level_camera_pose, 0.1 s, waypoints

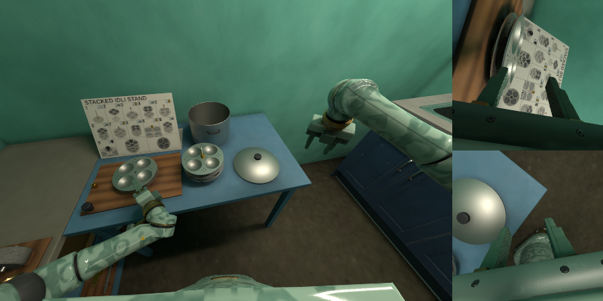R 318 381 367, 10 98 14, 88 -2 -48, 50. L -347 538 301, -70 12 71, -9 -99 8, 56. Base. Head -2 47. Camera 624, 0 73 68, 100 0 0
R580595342510598514588498452050 L413635325430512571491401508056 B500500500 E500500

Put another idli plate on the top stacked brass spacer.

R580595342511598514588497453050 L412637327431512571492401509056 B499501500 E498499
